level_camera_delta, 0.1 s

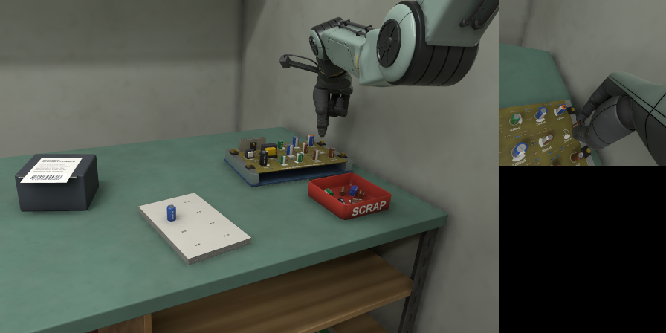R 201 301 1017, 2 100 4, 39 -4 92, 0, tips 19 42 149, 22 68 150, 8 54 76, -13 52 67. Camera 1177, 2 38 93, 100 -5 0

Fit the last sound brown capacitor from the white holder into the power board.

R501522501500506500501t502512496i502488496m500500501r500500500
